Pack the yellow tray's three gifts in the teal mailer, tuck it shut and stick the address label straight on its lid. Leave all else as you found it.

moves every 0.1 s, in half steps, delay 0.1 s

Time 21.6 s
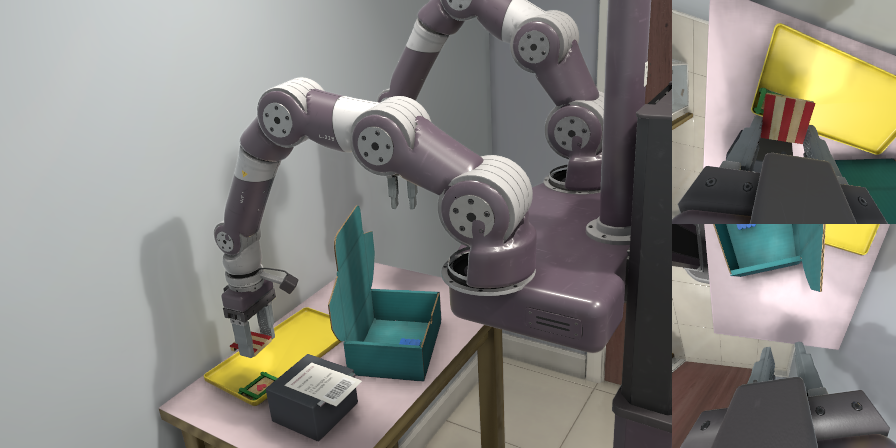C523 R523641590500600500405500530029e558530563 L444672515499600501551500586055e478559495

L575494425500494498500
L577500423498492498500
L581500425498492500500
L584500431500494500500
L590502443500494498500
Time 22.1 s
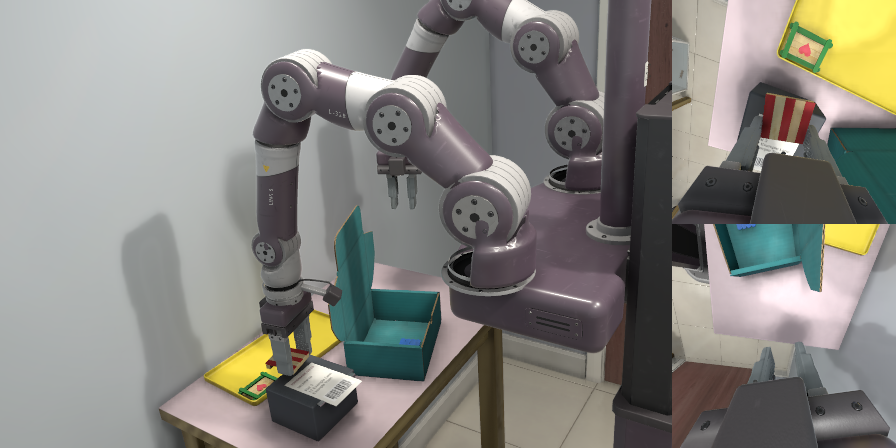C523 R523641590500600500405500530029e558530563 L464671495499600500545500589055e482547487

L595502460498492498500
L597502484500492498500
L598502508500494500500
L588500536500494500500
L577500557500494498500
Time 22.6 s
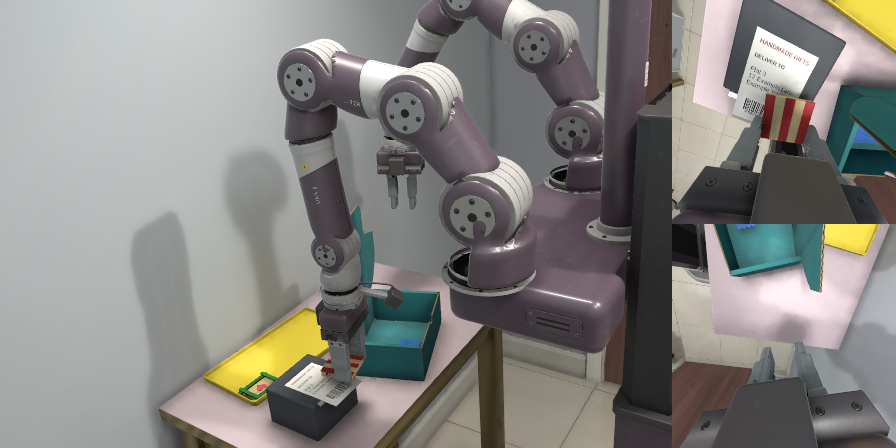C523 R523641590500600500405500530029e558530563 L488672490499600500540501592055e488545488

L561500578500494498500
L544502591502494498500
L528502600502492498500
L518500603502492498500
L510500597502494500500
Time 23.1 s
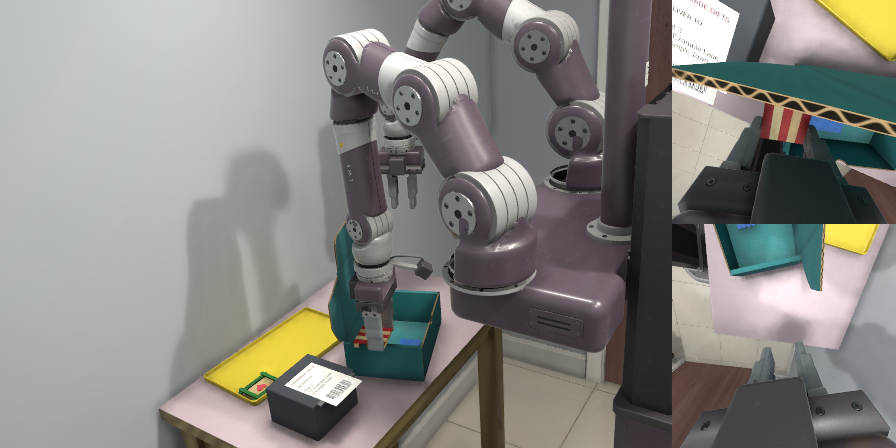C523 R523641590500600500405500530029e558530563 L501673512500600499533501594055e503546507

L506500589502496500500
L506500570500496502500
L505498550
R502498498 L502498526502498500500
hold
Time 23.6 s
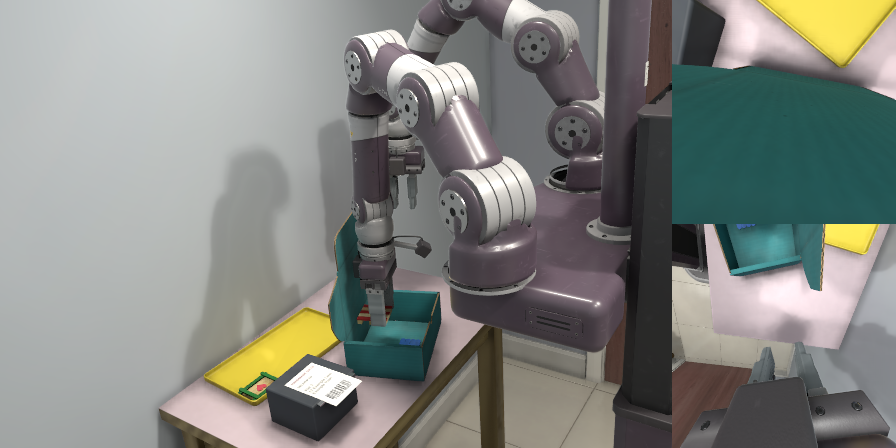C523 R523641590500600500405500530029e558530563 L503673530499600499530501595055e511548515

hold
hold
L500518498
L498540496
L498556494
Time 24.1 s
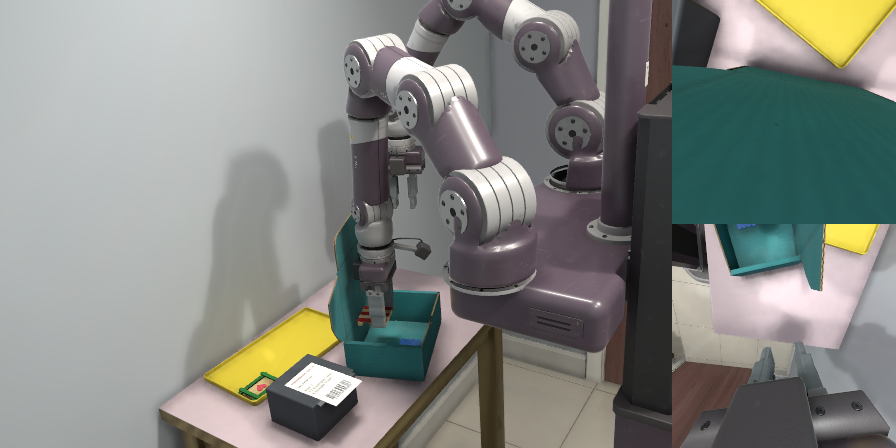C523 R523641590500600500405500530029e558530563 L503676531500600500530500595055e511549516

L498560496
L498556496
L500550494
L500538496
L500528496
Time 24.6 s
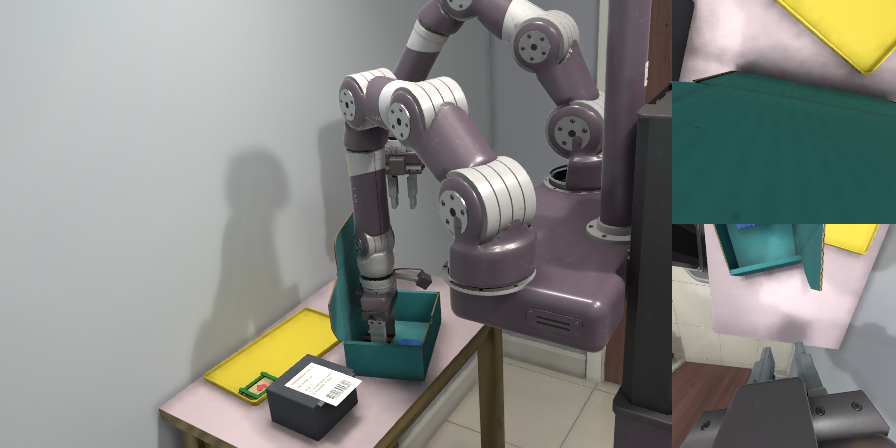C523 R523641590500600500405500530029e558530563 L502691530500600500530500595055e507563521

L502518498
L500510500500500500510
hold
hold
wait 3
L502478498
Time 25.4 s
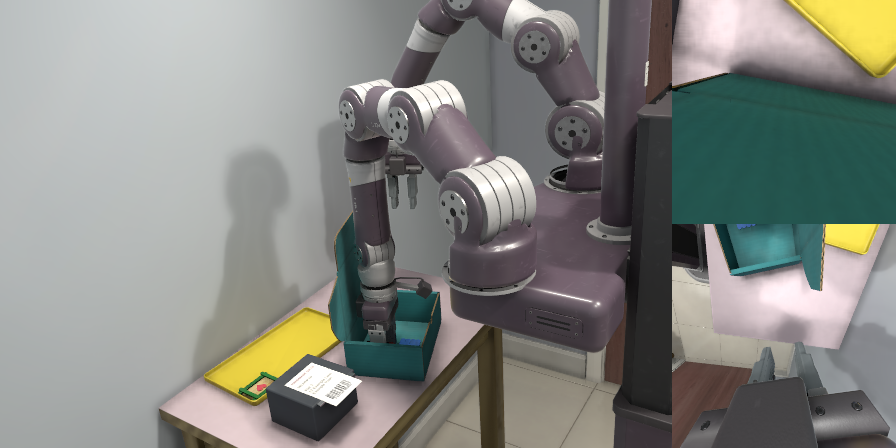C523 R523641590500600500405500530029e558530563 L502695530500600500530500596065e507568522

L502454498
L502438498
L500432496
L501432488500502500500
L503438478
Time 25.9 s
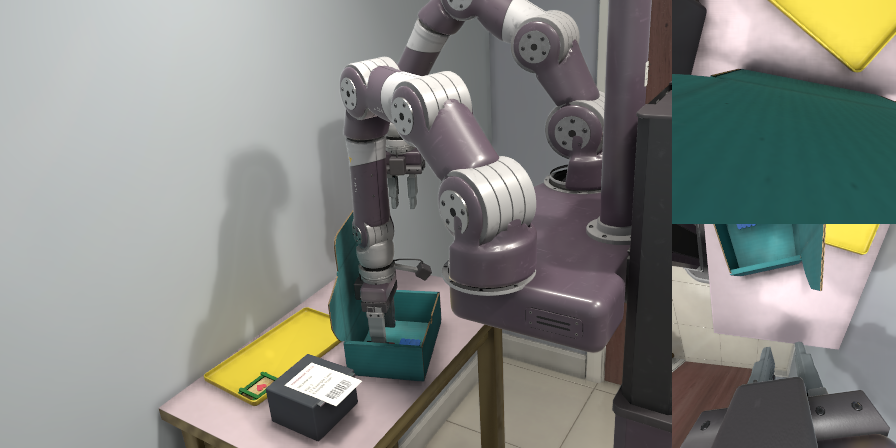C523 R523641590500600500405500530029e558530563 L502683530500600500530500595065e508557519

L505452456500504500500
L508466436500506500500
L507482414498508500500
L504492400498510500525
L499496396500510500500
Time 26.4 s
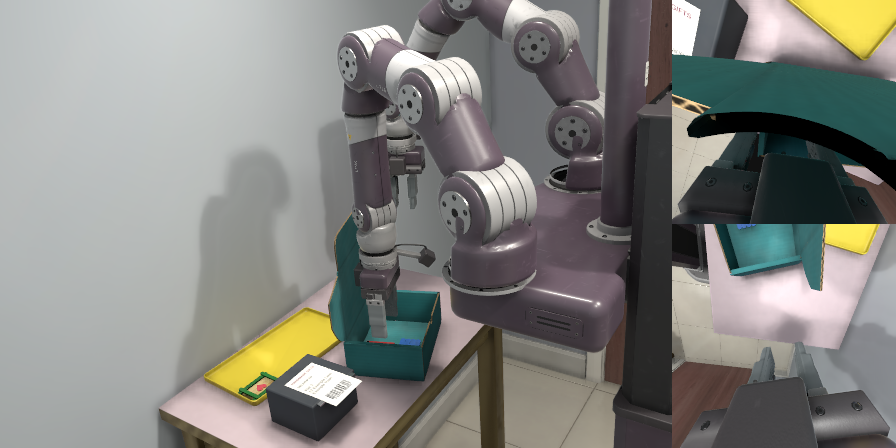C523 R523641590500600500405500530029e558530563 L503672517500600501534500594065e508545509

L488498397500510500500
L472498402498512500500
L453498411498512500500
L434498428498510502500
L421498443498510502500
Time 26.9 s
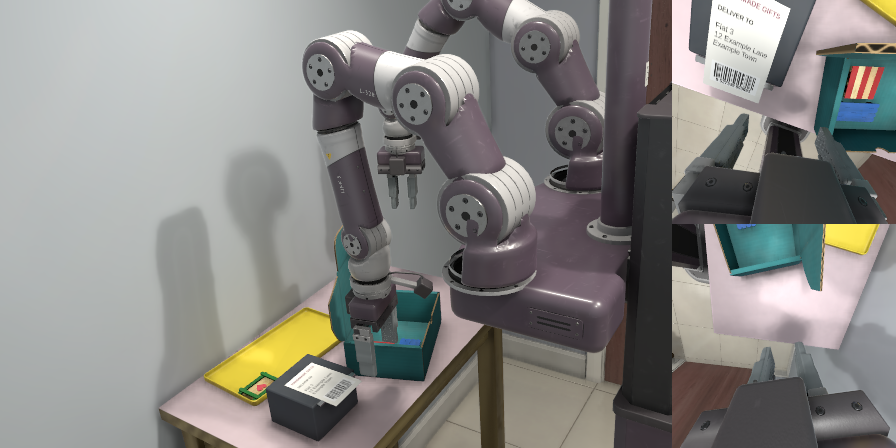C523 R523641590500600500405500530029e558530563 L497671491500600501544499590090e495544492

L410498464498510502500
L403498486498510502500
L403498512498510502500
L406498534500510500500
L412500555500512500500
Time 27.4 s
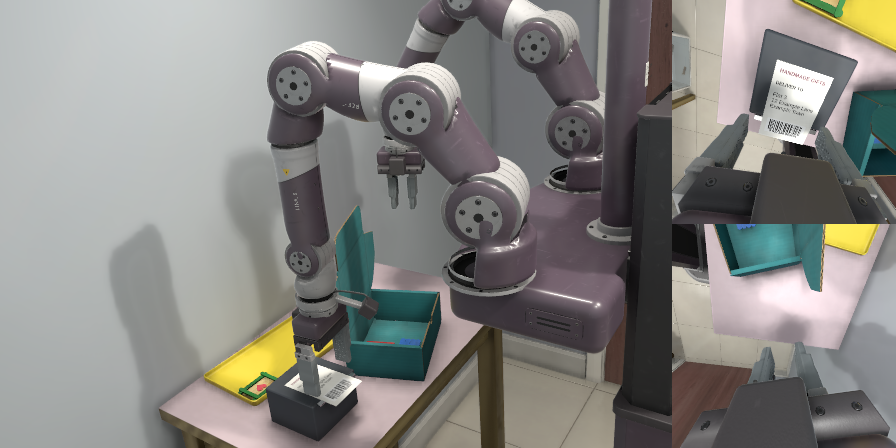C523 R523641590500600500405500530029e558530563 L474671484500600500552500585090e484545480

L424504567500512502500
L433506576500510502500
L441508582500510502500
L447508581500510502500
L453506573500508502500
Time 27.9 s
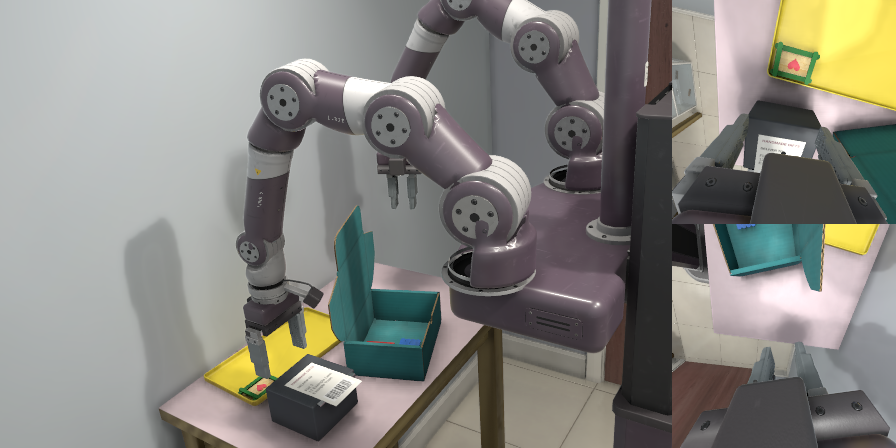C523 R523641590500600500405500530029e558530563 L454672503501600500560500580090e480552489

L464504556502506502500
L476504539502506502500
L489502519
hold
hold
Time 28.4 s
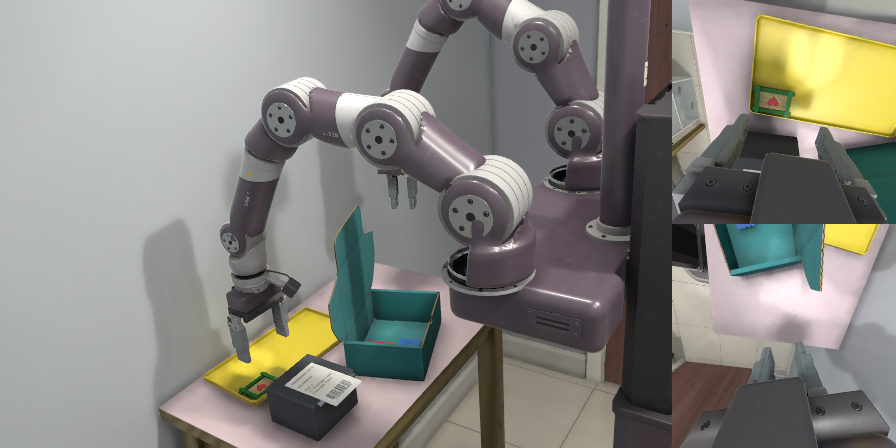C523 R523641590500600500405500530029e558530563 L445674516500600500565500576090e479559495

hold
L500518498
L498536498
L498550496500498500500
L498552498
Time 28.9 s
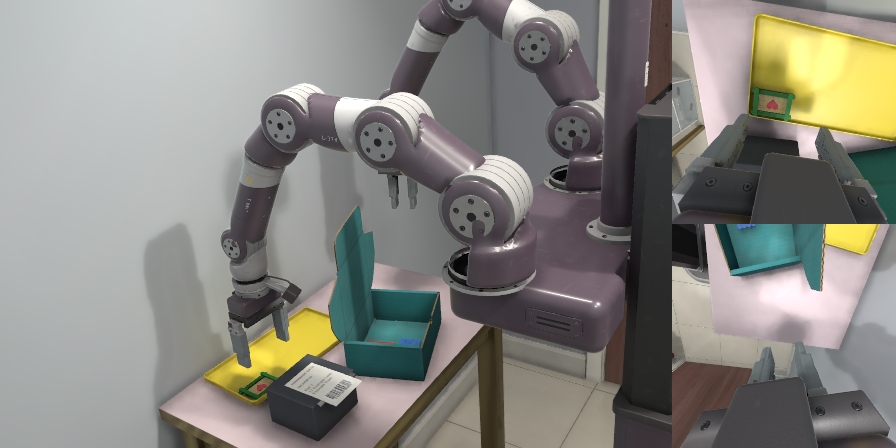C523 R523641590500600500405500530029e558530563 L445678516500600500565500576090e478562496

L500550498
L500542498
L500532498
L500524500
L502516500
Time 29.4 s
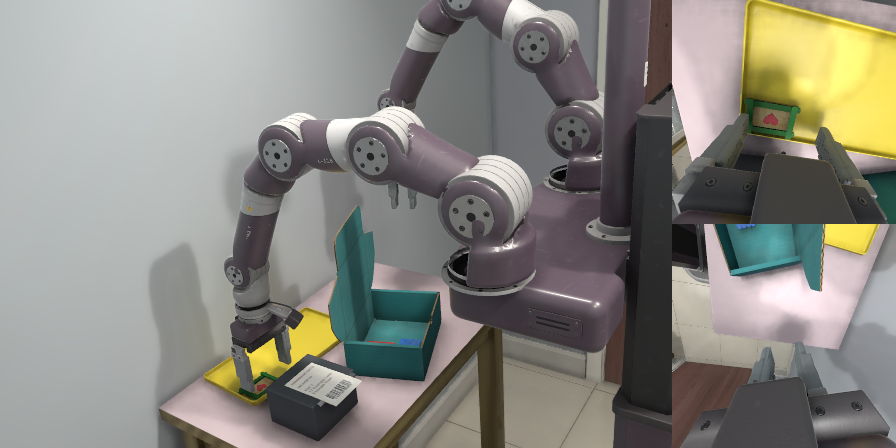C523 R523641590500600500405500530029e558530563 L444691516500600500564500577090e475573497

L502510500
hold
hold
hold
L506502502
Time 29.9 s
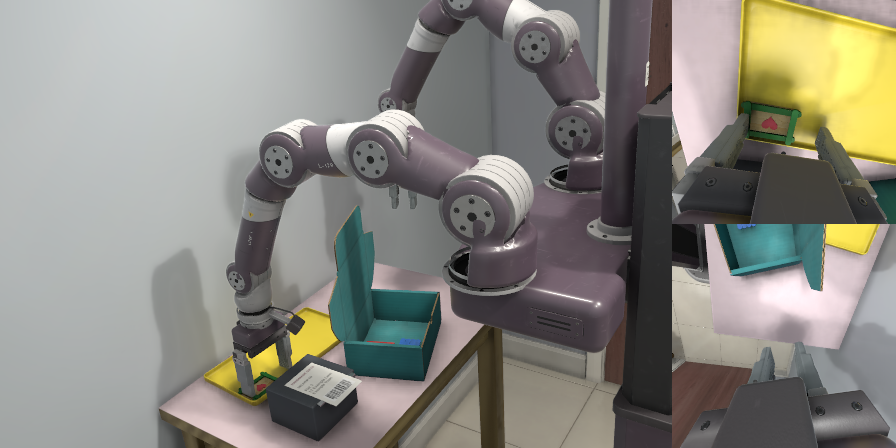C523 R523641590500600500405500530029e558530563 L444693516499600499564501577090e475575498

L510502507
L517502515
L523502519
L519502517
L513500511
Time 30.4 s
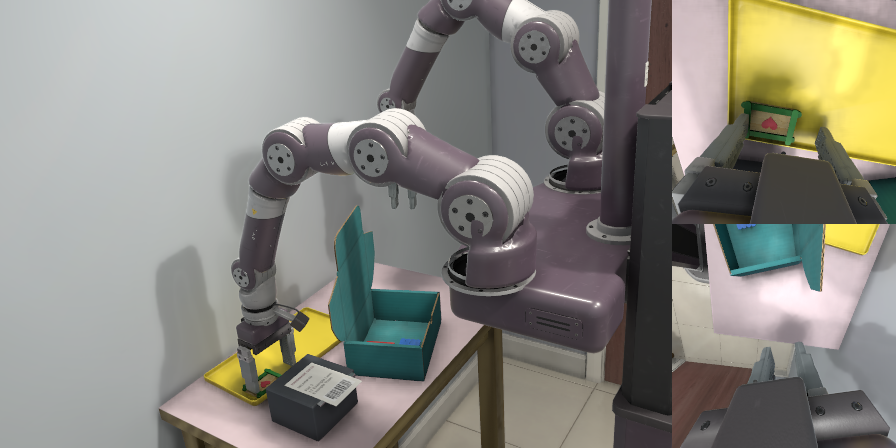C523 R523641590500600500405500530029e558530563 L447693519499600499564501577091e477575500

L508492504
L504482498
L491480485
L482488475
L485500479
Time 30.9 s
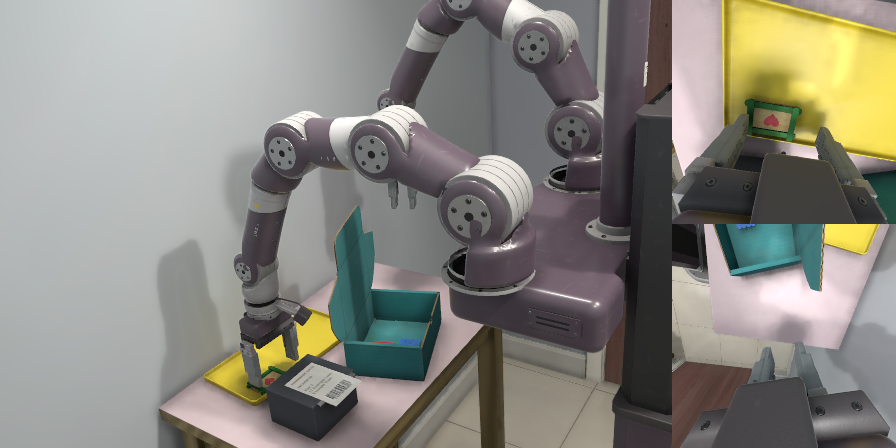C523 R523641590500600500405500530029e558530563 L447690519500600500564500577090e477573499

L497512492
L500520498
L502520500
L502512498
hold
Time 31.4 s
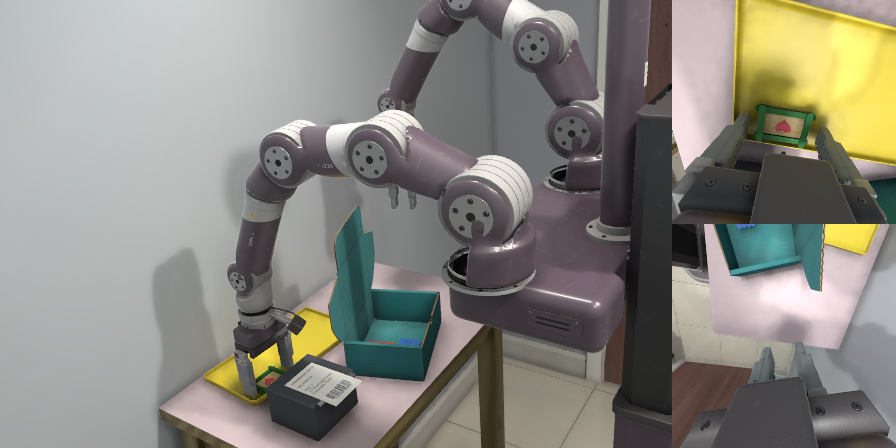C523 R523641590500600500405500530029e558530563 L445694517500600500564500577090e475576498

hold
L502498500500500500474
hold
hold
hold
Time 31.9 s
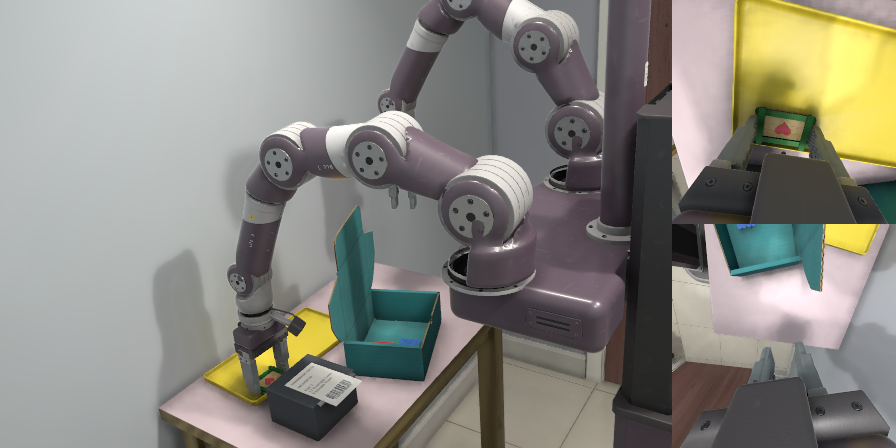C523 R523641590500600500405500530029e558530563 L444694517499600500564500577065e475576498

hold
hold
L502502498500500500495
hold
hold
hold
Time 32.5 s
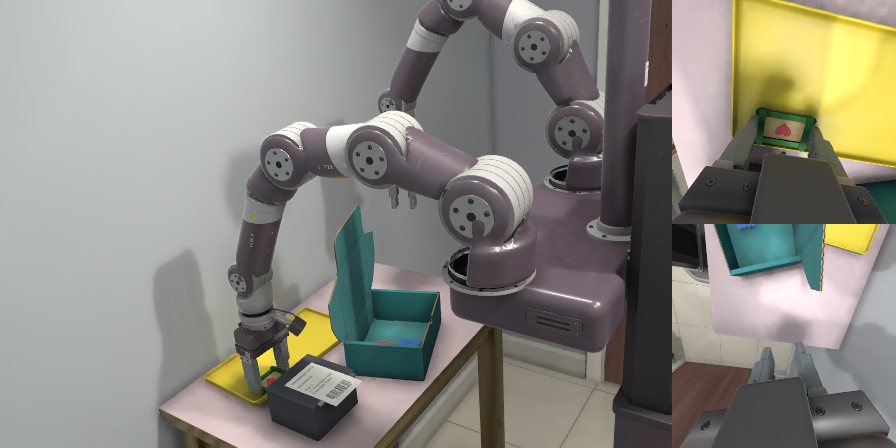C523 R523641590500600500405500530029e558530563 L445694517500600500564500577065e475577498

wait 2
L502488498
L502474496
L506454492500502500500
L515440485500506500500
L524428475500508500500
L530420466500512500500
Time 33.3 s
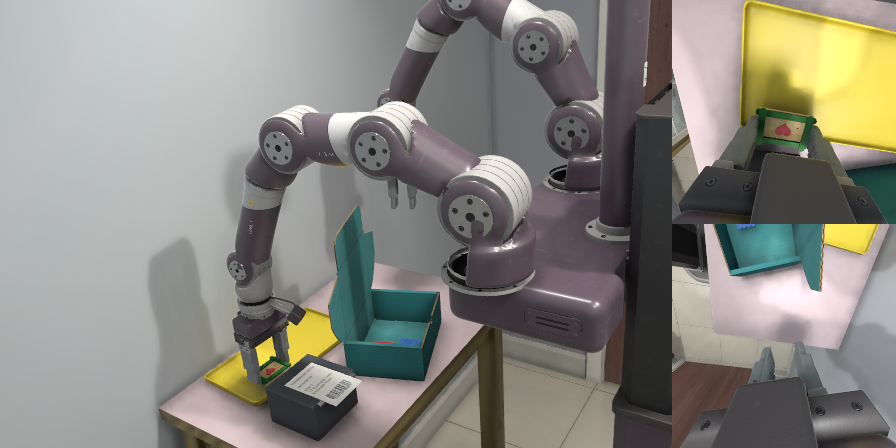C523 R523641590500600500405500530029e558530563 L446686515500600500566500575065e477568496

L539424454500516500500
L550434443498520498500
L558456434498524498500
L567476428498526498500
L577492427500528498500
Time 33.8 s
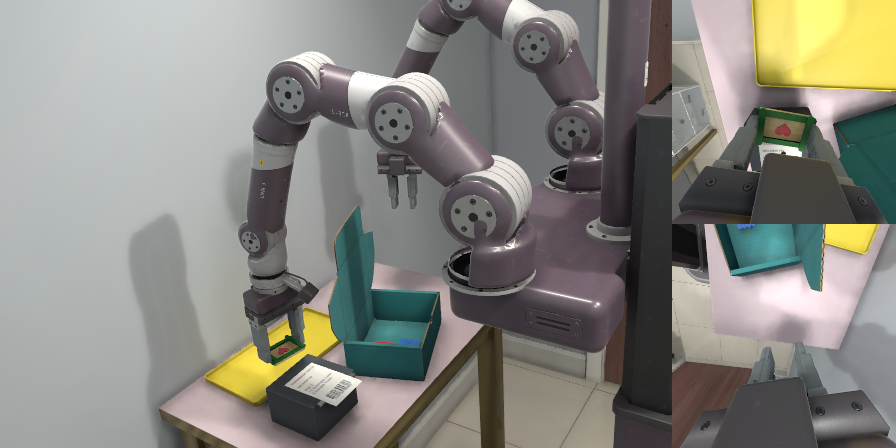C523 R523641590500600500405500530029e558530563 L457668502499600500577500564065e484548488

L586502433500530500500
L595504452498530500500
Re500502500 L600504474498530500500e513490513
L600504504500530498500e518496535
L596506530500530500500e532502558
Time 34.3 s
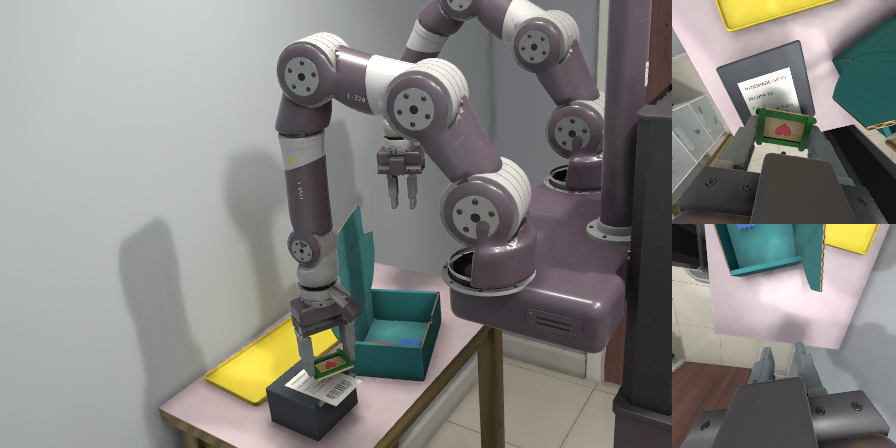C523 R523641590500600500405500530029e558530563 L480668488499600500591500541065e489542483

L585506555500532500500e549506575
L571504577500530498500e557506578
L556504592500530498500e561506576
L544504601502530498500
L533504606502530498500e557512554
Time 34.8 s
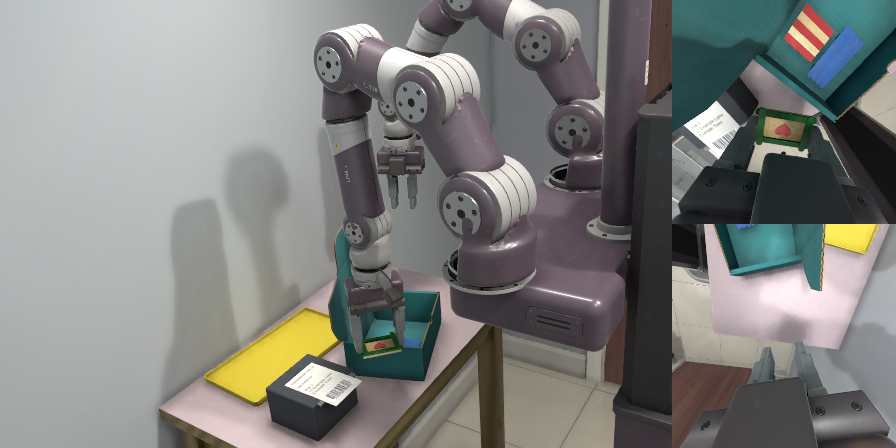C523 R523641590500600500405500530029e558530563 L501670503499600499599501514065e502543502

Re502502498 L529504608502530500500e555514544
L529504608500530500500
L529504608500530500500
L528504602502528500500
L526504592502524500500
